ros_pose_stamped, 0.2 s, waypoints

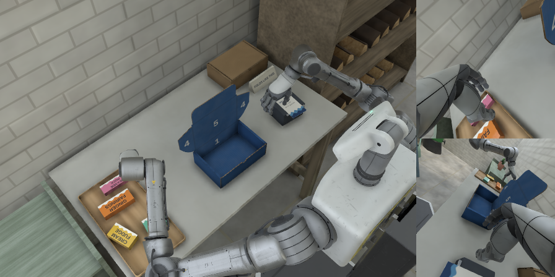R 540 -244 951, 0 0 -100, 19 98 0, 60, tips 12 13 134, 24 89 135, 6 89 135, -12 90 131. L 707 350 925, 8 3 -100, -92 38 -6, 53, tips 13 -16 134, 25 -85 135, 7 -86 135, -11 -86 131. Base. Camera -86 624 2173, 46 -37 -81, -67 -74 -4
right_pose: {position: {x: 0.5396, y: -0.2439, z: 0.9511}, orientation: {x: 0.098, y: 0.995, z: 0.002, w: 0.001}}
right_gripper: {position: 0.0596}
right_thumb: {thumb_x: 0.0124, thumb_y: 0.0130, thumb_z: 0.1338}
right_index: {index_x: 0.0245, index_y: 0.0889, index_z: 0.1352}
right_middle: {middle_x: 0.0064, middle_y: 0.0887, middle_z: 0.1352}
right_ring: {ring_x: -0.0118, ring_y: 0.0898, ring_z: 0.1310}
left_pose: {position: {x: 0.7071, y: 0.3501, z: 0.9246}, orientation: {x: -0.557, y: 0.830, z: -0.011, w: 0.040}}
left_gripper: {position: 0.0533}
left_thumb: {thumb_x: 0.0129, thumb_y: -0.0159, thumb_z: 0.1341}
left_index: {index_x: 0.0245, index_y: -0.0853, index_z: 0.1351}
left_middle: {middle_x: 0.0066, middle_y: -0.0856, middle_z: 0.1351}
left_ring: {ring_x: -0.0114, ring_y: -0.0861, ring_z: 0.1311}
base: {forward: 0.0000, left: 0.0000, turn_left: 0.000}

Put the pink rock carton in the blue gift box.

right_pose: {position: {x: 0.5391, y: -0.2485, z: 0.9510}, orientation: {x: 0.081, y: 0.997, z: 0.001, w: -0.002}}
right_thumb: {thumb_x: 0.0129, thumb_y: 0.0132, thumb_z: 0.1347}
right_index: {index_x: 0.0244, index_y: 0.0883, index_z: 0.1359}
right_middle: {middle_x: 0.0064, middle_y: 0.0888, middle_z: 0.1353}
right_ring: {ring_x: -0.0118, ring_y: 0.0896, ring_z: 0.1310}
left_pose: {position: {x: 0.7564, y: 0.3861, z: 0.9134}, orientation: {x: -0.634, y: 0.773, z: -0.002, w: 0.018}}
left_gripper: {position: 0.0531}
left_thumb: {thumb_x: 0.0125, thumb_y: -0.0162, thumb_z: 0.1333}
left_index: {index_x: 0.0245, index_y: -0.0852, index_z: 0.1351}
left_ring: {ring_x: -0.0114, ring_y: -0.0863, ring_z: 0.1312}
